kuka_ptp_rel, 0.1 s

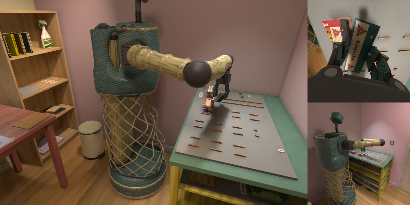R joints 90 43 85 117 -92 -86 10, 641 -100 132, 1 0 -100, 90 -43 0, 57. Torso joints 711. Base. Camera 470 -1342 632, -20 88 -43, 97 23 0

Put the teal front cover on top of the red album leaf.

PTP_REL {A1 0.07, A2 0.19, A3 -0.38, A4 2.21, A5 -0.53, A6 0.45, A7 -2.92}
GRIP(48.3)
SET_torso({t1 -1.2})
